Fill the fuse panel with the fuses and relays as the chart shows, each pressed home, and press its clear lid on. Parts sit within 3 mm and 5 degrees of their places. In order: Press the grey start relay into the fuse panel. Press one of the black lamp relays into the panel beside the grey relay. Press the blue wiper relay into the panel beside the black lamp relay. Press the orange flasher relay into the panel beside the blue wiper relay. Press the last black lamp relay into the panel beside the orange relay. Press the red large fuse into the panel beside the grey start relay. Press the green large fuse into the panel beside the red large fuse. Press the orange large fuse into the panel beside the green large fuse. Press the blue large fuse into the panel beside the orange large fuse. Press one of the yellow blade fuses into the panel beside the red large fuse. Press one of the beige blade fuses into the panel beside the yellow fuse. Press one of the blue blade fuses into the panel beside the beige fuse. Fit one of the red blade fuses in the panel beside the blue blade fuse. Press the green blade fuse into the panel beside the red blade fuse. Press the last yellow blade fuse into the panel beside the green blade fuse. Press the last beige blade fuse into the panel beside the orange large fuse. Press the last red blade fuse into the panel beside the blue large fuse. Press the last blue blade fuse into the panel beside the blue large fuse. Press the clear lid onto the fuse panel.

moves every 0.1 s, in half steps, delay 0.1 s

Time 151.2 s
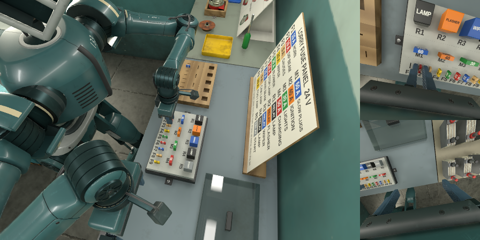C555 R474618275500600499479499402110e417593236 L492667368499600500478500402014e506620440

L500496500
L500482500
L502470505
L509464529
L516468561
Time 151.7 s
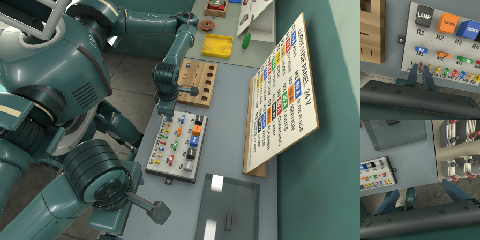C555 R474618275500600499479499402110e417593236 L492663369500600500478500402014e507618441

L522482587
L525498601
L528506606
L528506606
L527506608e427478601
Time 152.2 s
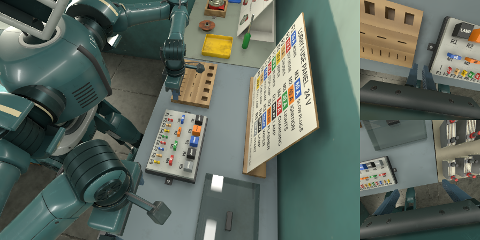C555 R474618276500600499479499402110e417593236 L498660394500600500478500402014e498614465

L526506605
L526504605
L528504606
L527504608
L526506605
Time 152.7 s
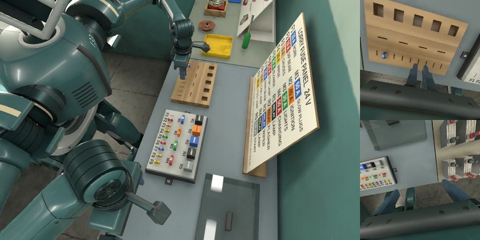C555 R474618276500600499479499402110e417592236 L504661422500600499478499402014e476608488

L526508599
L523510589
L516518563502500501500
L507524532
L502518511
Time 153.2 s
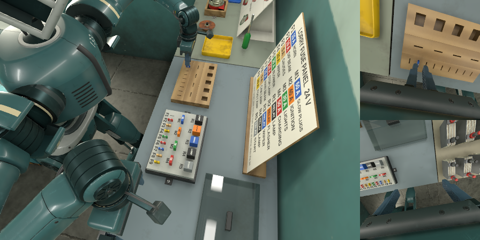C555 R474618276500600499479499402110e417592236 L509664444499600499478499402014e459604498

L501508503
hold
hold
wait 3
L500506500
L500514500
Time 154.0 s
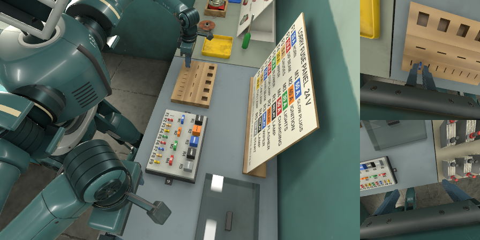C555 R474618276500600499479499402110e417592236 L510666445500600500478500402014e459604498

L500520500
L501518498
L498510499
hold
L500500500
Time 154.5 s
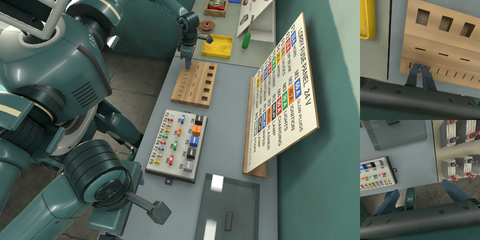C555 R474618276500600499479499402110e417592236 L509670444499600500478500402014e459604498

L502500501498500499486
hold
L500500500
hold
L500498500
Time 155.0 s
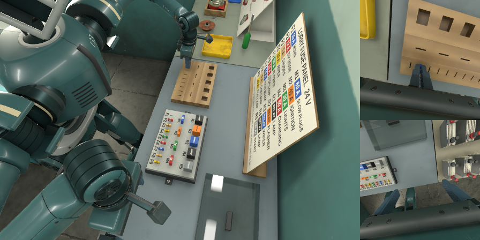C555 R474618276500600499479499402110e417592236 L510670445500600499478499402004e459604498

L500486500
L499470496
L493462472
L486464446
L480474420
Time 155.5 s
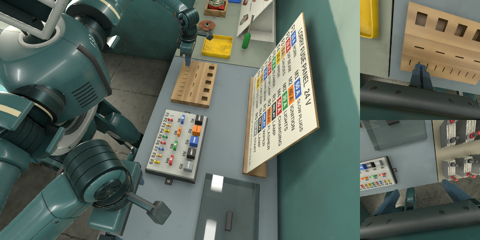C555 R474618276500600499479499402110e417592236 L509665442500600499478499402004e459604497

L478488407e570514464
L477494400e578514456
L475494399e578520448
L473496399e581526436
L473496399e582518427
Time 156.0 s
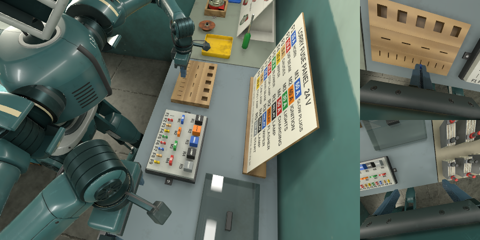C555 R474618276500600499479499402110e417592236 L503661418500600500478500402004e477608488

L475496399e579514418
L475494398e574516408
L473494397
L474496401
L476504408
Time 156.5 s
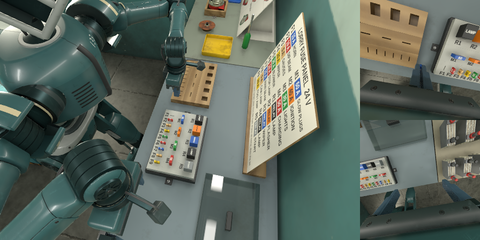C555 R474618276500600499479499402110e417592236 L497660391499600500478500402004e498613465

L480512420
L486522450
L495526479
L499520496
hold
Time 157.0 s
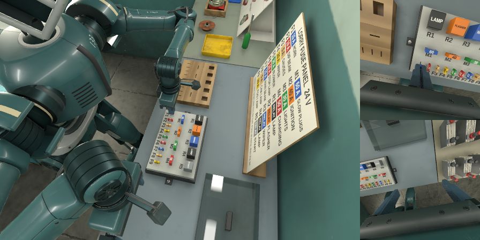C555 R474618275500600499479499402110e417592236 L493663374499600500478500402004e505617447

hold
hold
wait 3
L500502500
L500506500
L499510502
